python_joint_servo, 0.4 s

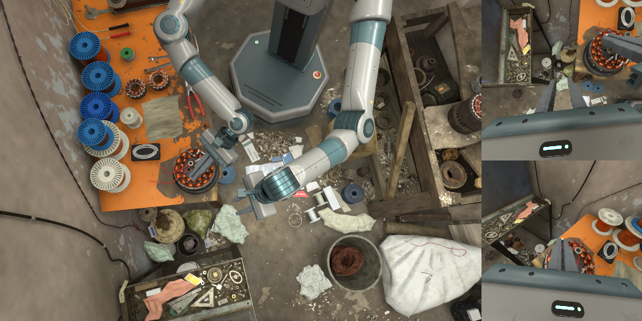R joints 84 -1 -97 73 -148 87 -82, 816 54 858, 77 -24 -59, -30 -95 0, 4. L joints 67 27 -40 70 -120 90 -14, 827 235 881, 35 -29 -89, -64 -77 0, 30. Torso joints 597. Camera 892 283 1897, -19 -12 -97, -52 85 0
right.servo_j([1.467, -0.023, -1.698, 1.272, -2.583, 1.515, -1.424])
right.gripper.move(0.004)
left.servo_j([1.171, 0.473, -0.694, 1.221, -2.087, 1.566, -0.236])
left.gripper.move(0.030)
torso.move(0.597)

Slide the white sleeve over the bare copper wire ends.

right.servo_j([1.477, -0.029, -1.731, 1.257, -2.551, 1.488, -1.408])
right.gripper.move(0.000)
left.servo_j([1.174, 0.471, -0.694, 1.213, -2.086, 1.565, -0.239])
torso.move(0.596)
